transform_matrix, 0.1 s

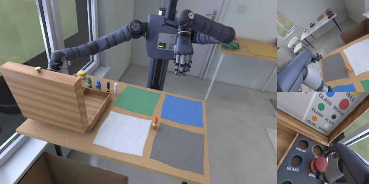R 579 -656 899, 0 0 -100, 89 -45 0, 40, tips 16 18 124, 24 73 125, 6 73 125, -10 43 56, -22 42 51. L 611 -8 1175, 0 0 -100, -100 0 0, 96, tips 15 12 123, 21 -106 124, 4 -106 125, -13 -107 122, -28 -104 102. Base. Camera 1401 -193 1569, -81 2 -58, -4 99 9
right matrix: 0.451 0.893 0.001 0.579 0.893 -0.451 -0.001 -0.656 -0.001 0.001 -1.000 0.899; gripper: 0.040; thumb: 0.016 0.018 0.124; index: 0.024 0.073 0.125; middle: 0.006 0.073 0.125; ring: -0.010 0.043 0.056; little: -0.022 0.042 0.051
left matrix: 0.000 -1.000 -0.001 0.611 -1.000 0.000 0.000 -0.008 0.000 0.001 -1.000 1.175; gripper: 0.096; thumb: 0.015 0.012 0.123; index: 0.021 -0.106 0.124; middle: 0.004 -0.106 0.125; ring: -0.013 -0.107 0.122; little: -0.028 -0.104 0.102
base: 0.000 0.000 0.000

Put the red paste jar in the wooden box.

right matrix: 0.451 0.893 0.001 0.579 0.893 -0.451 -0.001 -0.655 -0.001 0.001 -1.000 0.894; gripper: 0.026; thumb: 0.017 0.037 0.120; index: 0.023 0.064 0.123; middle: 0.006 0.064 0.122; little: -0.021 0.041 0.051
left matrix: -0.001 -1.000 0.000 0.611 -1.000 0.001 -0.001 -0.008 0.001 0.000 -1.000 1.175
